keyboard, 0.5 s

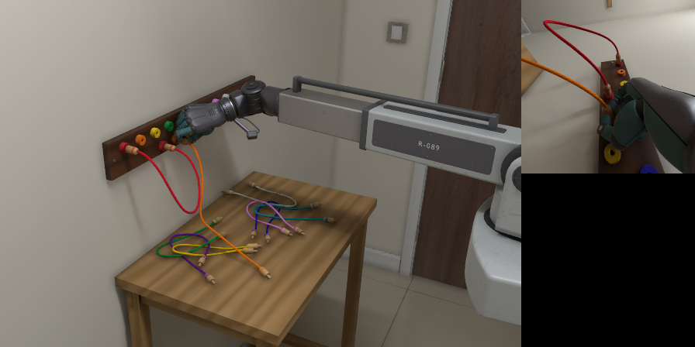R -205 512 1316, -72 66 20, -53 -34 -78, 0, tips 19 36 105, 19 60 103, 7 32 70, -8 29 64, -17 31 56. Base. Camera 784, 0 42 91, 100 -1 0

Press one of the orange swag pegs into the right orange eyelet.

> d13 r9 s7 thumb -3 -29 22 index -7 26 21
